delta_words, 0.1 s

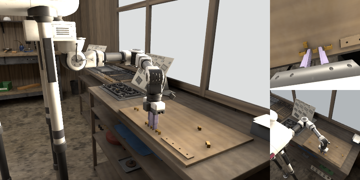R 85 401 804, 0 100 0, 45 0 -89, 26. Base. Camera 434, 0 28 96, 100 -1 0

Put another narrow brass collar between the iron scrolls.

R right 0 close 26 B500500500
